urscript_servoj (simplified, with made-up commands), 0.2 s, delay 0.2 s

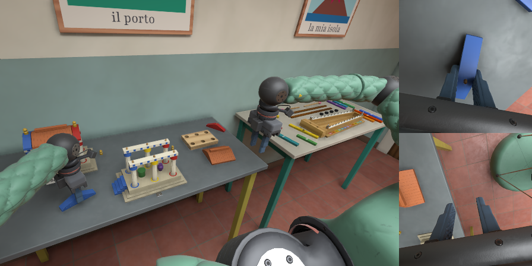R joints 103 30 -87 127 -75 90 -8, 520 25 212, 0 0 -100, -96 -28 0, 36. L joints 117 97 -122 115 85 -87 145, 539 653 21, 0 0 -100, -82 -58 0, 22. Torso joints 470. Camera -58 411 651, 82 -23 -53, -21 -97 9
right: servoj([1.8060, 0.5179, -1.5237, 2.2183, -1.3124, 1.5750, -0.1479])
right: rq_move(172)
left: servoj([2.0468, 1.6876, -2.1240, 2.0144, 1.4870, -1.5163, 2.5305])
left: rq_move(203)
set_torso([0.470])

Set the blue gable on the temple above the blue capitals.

left: servoj([2.0561, 1.6874, -2.0668, 2.0259, 1.5067, -1.5790, 2.3512])
left: rq_move(252)
